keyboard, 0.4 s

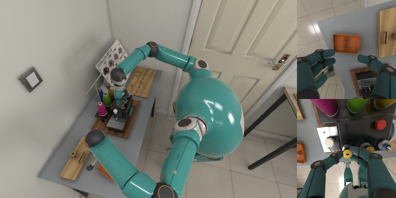R -141 728 597, -1 100 0, 30 0 96, 15, tips 0 -16 145, 12 16 146, -12 16 146. L -176 747 250, -1 100 0, -87 0 50, 50, tips 0 34 131, 12 -33 132, -12 -33 132. Base. Camera 918, 3 75 66, 100 -4 0

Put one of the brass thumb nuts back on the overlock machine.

R> r1 s1 q1 x1 thumb 0 -16 6 index 0 12 4 middle 0 12 4 L> x1
